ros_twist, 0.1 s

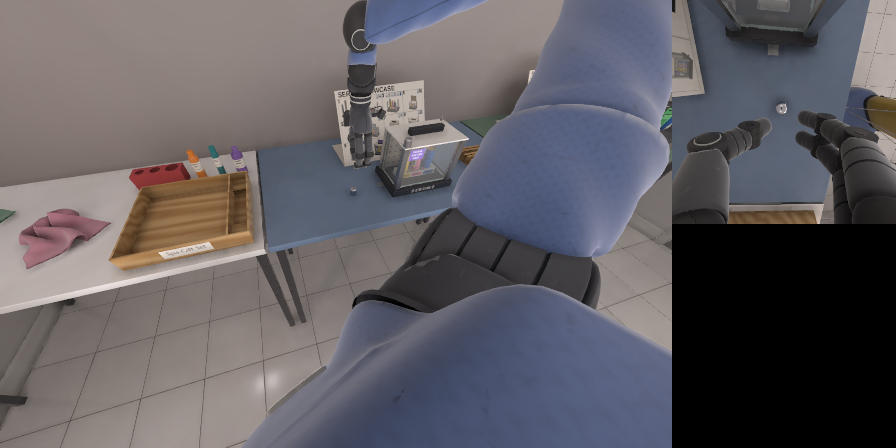R 524 -615 155, -5 1 -100, -86 51 5, 33, tips 0 -28 176, 15 27 178, -15 27 178. Base. Head -47 48. Camera 108 -65 593, 45 -48 -75, -73 -69 0

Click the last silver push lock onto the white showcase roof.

twist: {linear: {x: 0.009, y: 0.014, z: -0.192}, angular: {x: 0.00, y: 0.00, z: 0.00}}
gripper: {position: 0.033}
thumb: {thumb_x: 0.000, thumb_y: 0.000, thumb_z: 0.000}
index: {index_x: 0.000, index_y: 0.000, index_z: 0.000}
middle: {middle_x: 0.000, middle_y: 0.000, middle_z: 0.000}
cmd_vel: {linear: {x: 0.000, y: 0.000}, angular: {z: 0.00}}
head: {pan: 0.00, tilt: 0.00}
